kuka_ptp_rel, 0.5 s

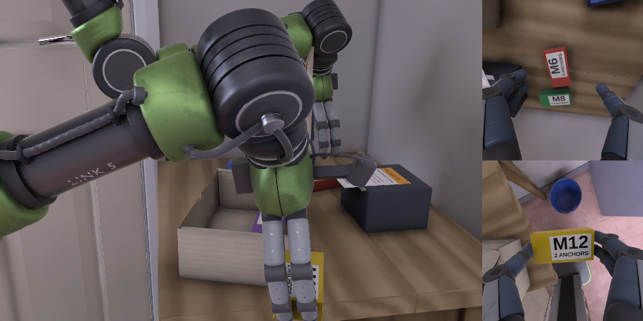R joints 3 -7 120 40 -93 107, 460 -169 100, 18 1 -98, -24 -97 -5, 83, tips 0 -49 145, 12 50 147, -12 50 146. L joints 5 20 86 -38 -98 -97, 602 327 90, 10 -4 -99, -7 100 -4, 106, tips 0 62 146, 12 -61 146, -12 -61 146. Torso joints 593. Base. Camera 361 -601 377, 9 94 -33, 100 -9 0

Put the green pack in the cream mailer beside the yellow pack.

R: PTP_REL {A1 -22.72, A2 -1.53, A3 4.30, A4 -11.71, A5 9.33, A6 18.51}
R: GRIP(68.1)
L: PTP_REL {A1 -2.08, A2 14.28, A3 -25.63, A4 -1.83, A5 3.14, A6 18.02}
L: GRIP(106.0)
